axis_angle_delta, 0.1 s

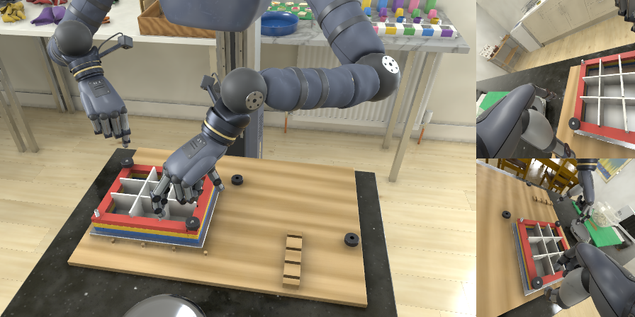R 446 -58 145, 0 0 -100, 52 85 0, 21, tips 14 21 124, 15 73 125, 6 43 74, -10 41 66, -21 39 59. L 560 176 145, 0 0 -100, -77 64 0, 96, tips 15 12 123, 23 -101 126, 6 -105 125, -9 -40 66, -21 -39 60. Base. Camera 994 454 635, -72 -30 -62, -37 93 -2

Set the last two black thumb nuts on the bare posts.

right gripper: 2.7; thumb: 0.0 -0.6 0.2; index: 0.1 0.7 0.2; middle: 0.0 0.1 0.8; ring: 0.0 0.0 -0.1; little: 0.0 0.0 0.0
left position: 0.0 0.0 0.0; thumb: 0.0 0.0 0.0; index: 0.1 -0.5 -0.2; middle: 0.0 -0.1 0.0; ring: 0.0 0.0 0.0; little: 0.0 0.0 0.0
base: 0.0 0.0 0.0
